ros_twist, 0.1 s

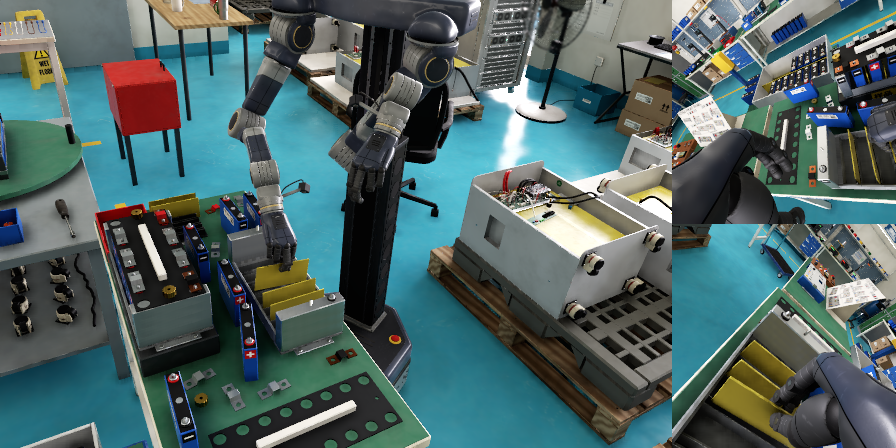R 481 59 110, 11 2 -99, 50 86 7, 0, tips 15 39 125, 25 53 127, 6 53 126, -10 42 58, -22 41 53. L 412 230 355, 0 0 -100, -100 0 0, 40, tips 15 -19 124, 24 -74 126, 6 -74 125, -10 -40 66, -21 -39 59. Base. Camera 1357 713 962, -72 -42 -55, -53 84 6

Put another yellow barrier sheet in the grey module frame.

right_twist: {linear: {x: -0.010, y: 0.005, z: -0.048}, angular: {x: 0.00, y: 0.00, z: 0.00}}
right_gripper: {position: 0.000}
right_thumb: {thumb_x: 0.000, thumb_y: 0.000, thumb_z: 0.000}
right_index: {index_x: 0.000, index_y: 0.000, index_z: 0.000}
right_middle: {middle_x: 0.000, middle_y: 0.000, middle_z: 0.000}
right_ring: {ring_x: 0.000, ring_y: 0.000, ring_z: 0.000}
right_little: {little_x: 0.000, little_y: 0.000, little_z: 0.000}
left_twist: {linear: {x: 0.000, y: 0.000, z: 0.000}, angular: {x: 0.00, y: 0.00, z: 0.00}}
left_gripper: {position: 0.040}
left_thumb: {thumb_x: 0.000, thumb_y: 0.000, thumb_z: 0.000}
left_index: {index_x: 0.000, index_y: 0.000, index_z: 0.000}
left_middle: {middle_x: 0.000, middle_y: 0.000, middle_z: 0.000}
left_ring: {ring_x: 0.000, ring_y: 0.000, ring_z: 0.000}
left_little: {little_x: 0.000, little_y: 0.000, little_z: 0.000}
cmd_vel: {linear: {x: 0.000, y: 0.000}, angular: {z: 0.00}}
